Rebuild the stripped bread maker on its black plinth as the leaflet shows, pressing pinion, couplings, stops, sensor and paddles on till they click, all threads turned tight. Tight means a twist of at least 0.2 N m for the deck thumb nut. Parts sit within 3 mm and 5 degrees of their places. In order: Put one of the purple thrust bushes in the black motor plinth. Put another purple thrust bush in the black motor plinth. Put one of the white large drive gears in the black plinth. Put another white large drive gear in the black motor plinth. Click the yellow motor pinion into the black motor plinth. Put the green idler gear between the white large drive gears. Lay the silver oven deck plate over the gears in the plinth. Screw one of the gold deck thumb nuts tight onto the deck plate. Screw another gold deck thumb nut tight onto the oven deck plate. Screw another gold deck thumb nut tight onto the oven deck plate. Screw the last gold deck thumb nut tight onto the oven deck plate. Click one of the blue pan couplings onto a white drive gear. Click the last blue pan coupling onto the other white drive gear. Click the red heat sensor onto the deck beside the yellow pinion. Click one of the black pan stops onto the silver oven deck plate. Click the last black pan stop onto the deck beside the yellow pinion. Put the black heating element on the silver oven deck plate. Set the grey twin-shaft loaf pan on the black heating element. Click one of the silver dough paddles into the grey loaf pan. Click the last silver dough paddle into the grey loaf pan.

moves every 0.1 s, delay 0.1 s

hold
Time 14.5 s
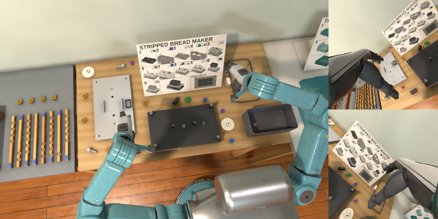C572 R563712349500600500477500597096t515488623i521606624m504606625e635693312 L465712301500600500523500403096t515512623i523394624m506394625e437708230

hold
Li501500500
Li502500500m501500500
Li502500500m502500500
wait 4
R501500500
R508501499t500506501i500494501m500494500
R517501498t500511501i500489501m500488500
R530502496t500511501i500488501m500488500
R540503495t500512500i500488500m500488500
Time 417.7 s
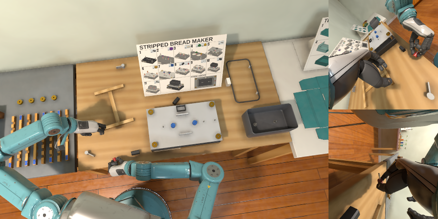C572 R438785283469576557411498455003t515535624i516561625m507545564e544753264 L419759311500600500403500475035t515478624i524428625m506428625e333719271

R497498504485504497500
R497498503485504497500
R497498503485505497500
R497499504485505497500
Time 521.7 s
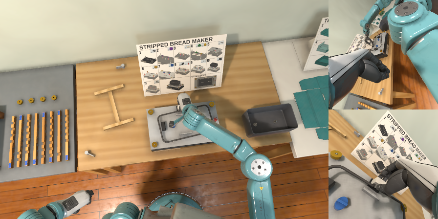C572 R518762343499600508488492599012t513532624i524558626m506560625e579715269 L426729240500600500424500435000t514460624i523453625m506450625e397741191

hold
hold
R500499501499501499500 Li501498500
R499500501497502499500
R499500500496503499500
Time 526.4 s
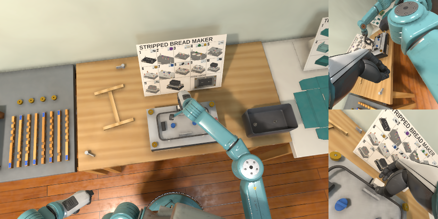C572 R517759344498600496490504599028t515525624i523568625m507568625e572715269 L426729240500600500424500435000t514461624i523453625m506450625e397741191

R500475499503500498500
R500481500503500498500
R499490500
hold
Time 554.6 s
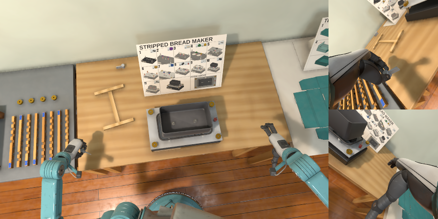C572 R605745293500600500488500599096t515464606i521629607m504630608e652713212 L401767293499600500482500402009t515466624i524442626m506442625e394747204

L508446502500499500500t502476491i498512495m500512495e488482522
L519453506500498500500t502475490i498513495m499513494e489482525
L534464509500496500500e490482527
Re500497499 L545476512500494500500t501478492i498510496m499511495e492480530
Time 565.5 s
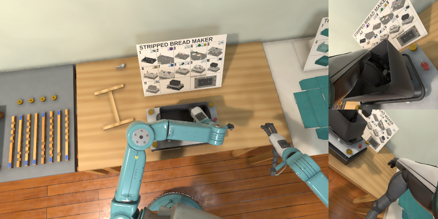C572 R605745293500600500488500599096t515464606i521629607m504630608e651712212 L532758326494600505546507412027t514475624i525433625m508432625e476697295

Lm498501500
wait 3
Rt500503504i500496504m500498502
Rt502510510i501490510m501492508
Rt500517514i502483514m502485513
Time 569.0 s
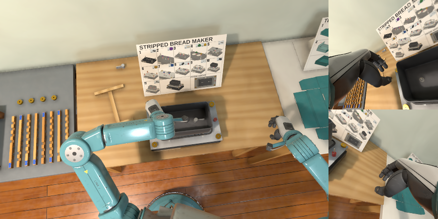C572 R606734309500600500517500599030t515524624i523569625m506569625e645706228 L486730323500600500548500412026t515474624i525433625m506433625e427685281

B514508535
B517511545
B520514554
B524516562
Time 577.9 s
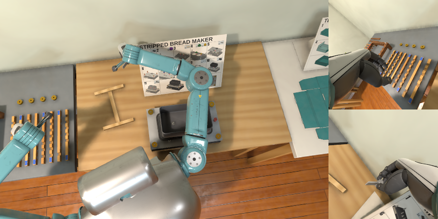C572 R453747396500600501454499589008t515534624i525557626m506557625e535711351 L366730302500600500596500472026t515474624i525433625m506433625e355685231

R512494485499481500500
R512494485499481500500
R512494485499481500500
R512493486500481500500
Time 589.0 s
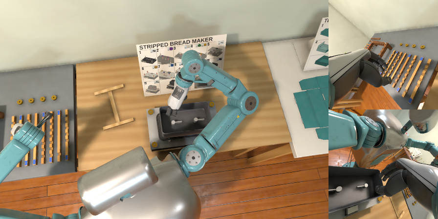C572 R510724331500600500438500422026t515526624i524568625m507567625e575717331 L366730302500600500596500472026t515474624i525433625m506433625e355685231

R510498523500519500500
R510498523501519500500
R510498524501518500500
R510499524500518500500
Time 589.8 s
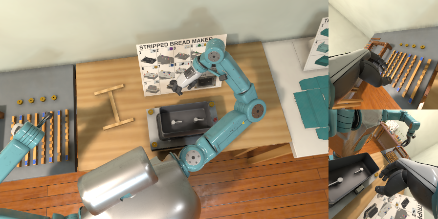C572 R519723351500600500406500466026t515526624i524568625m507567625e581717325 L366730302500600500596500472026t515474624i525433625m506433625e355685231

R513498519500518499500
R516498513501519500500
R522498503501519500500
R528499494501518500500
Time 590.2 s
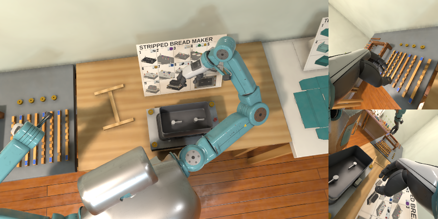C572 R526722356500600500400500492026t515526624i524568625m507567625e585718320 L366730302500600500596500472026t515474624i525433625m506433625e355685231

R533498487500518500500e521507467
R536498482500518500500e519509464
R537499479500518500500e517510463
R537499479500519499500
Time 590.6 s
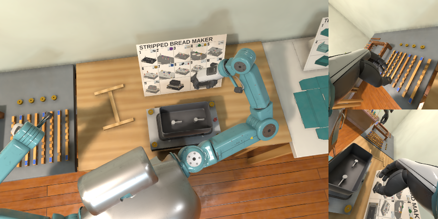C572 R541721349500600500402500519026t515526624i524568625m507567625e593721304 L366730302500600500596500472026t515474624i525433625m506433625e355685231

R538498479500519500500
R538498479500518500500e510505460
R537498479499518500500e508498456
R537499479499518499500e506492449
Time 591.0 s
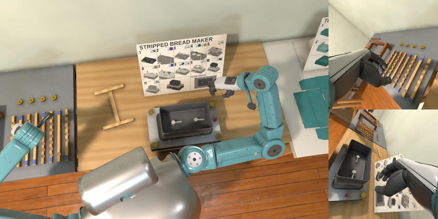C572 R557721340500600500411500545026t515526624i524568625m507567625e597723287 L366730302500600500596500472026t515474624i525433625m506433625e355685231

R537498479500518499500e502487446
R537498479500518500500e499492452
R535498481500518500500e497498463
R533498483500516500500
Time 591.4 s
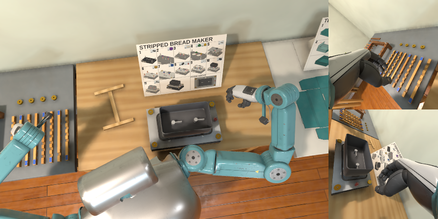C572 R572720331500600500426500567026t515526624i524568625m507567625e597720267 L366730302500600500596500472026t515474624i525433625m506433625e355685231

R525499486500512499500
R517499491500508499500
R508500496500505500500
hold
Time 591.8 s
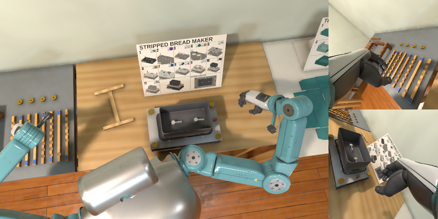C572 R580719327500600500435500576026t515526624i524568625m507567625e596721261 L366730302500600500596500472026t515474624i525433625m506433625e355685231

R500500500
hold
R500500500
hold
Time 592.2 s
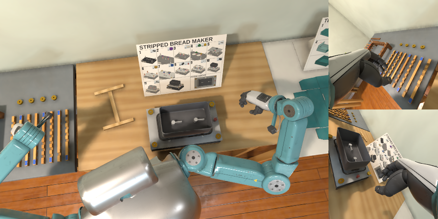C572 R580719327500600500436500577026t515526624i524568625m507567625e596721261 L366730302500600500596500472026t515474624i525433625m506433625e355685231

hold
hold
hold
hold
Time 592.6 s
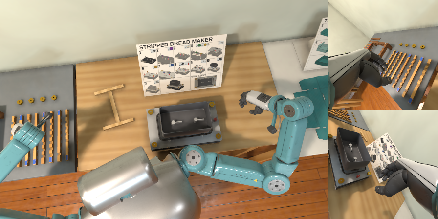C572 R580719327500600500436500576026t515526624i524568625m507567625e596721261 L366730302500600500596500472026t515474624i525433625m506433625e355685231

done
